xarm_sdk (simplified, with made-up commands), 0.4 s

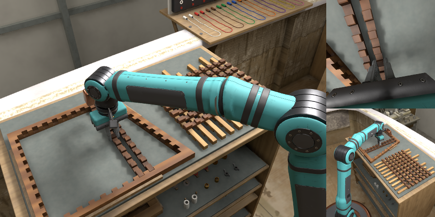R 571 522 36, 0 0 -100, -25 97 0, 18. Camera -143 564 788, 70 -22 -67, -32 -95 -2
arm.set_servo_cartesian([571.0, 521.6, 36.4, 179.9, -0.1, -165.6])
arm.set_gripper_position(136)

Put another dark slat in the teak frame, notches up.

arm.set_servo_cartesian([571.2, 521.5, 34.1, 180.0, 0.1, -165.6])
arm.set_gripper_position(4)
